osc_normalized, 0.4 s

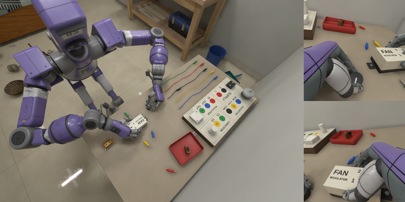R 559 12 44, 0 72 -70, 100 0 1, 54, tips 16 12 125, 21 81 126, 4 81 125, -12 81 122. L 519 152 17, 0 -72 -70, -100 1 0, 14, tips 15 -25 124, 16 -64 125, 7 -45 64, -10 -42 56. Base. Camera 784 -109 752, -34 35 -87, 66 75 4

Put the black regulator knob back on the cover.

[0.000, -0.002, 0.002, 0.000, 0.000, 0.000, -0.29, -0.003, -0.048, -0.003, -0.003, 0.045, 0.000, -0.001, 0.047, 0.002, -0.001, 0.045, 0.001, 0.001, -0.001, 0.153, 0.000, 0.000, 0.049, 1.00, 0.000, 0.000, 0.000, 0.000, 0.000, 0.000, 0.000, 0.000, 0.000, 0.000, 0.000, 0.000, 0.000, 0.000, 0.000]
